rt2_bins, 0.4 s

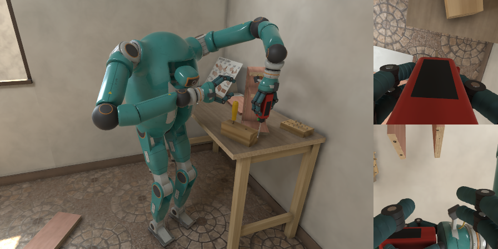R 358 64 1062, 33 94 8, -4 -7 100, 44, tips 0 -31 146, 12 30 147, -12 29 147. L 503 106 984, -8 1 -100, 31 95 -2, 35, tips 0 25 144, 12 -26 146, -12 -26 146. Base. Camera 928 -760 1325, -65 64 -41, 70 72 1

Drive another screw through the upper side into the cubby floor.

0 128 128 128 128 128 128 166 128 128 128 128 128 128 128 128 128 136 210 123 132 127 204 215 128 128 128 128 128 128 128 128 128 128 128 128
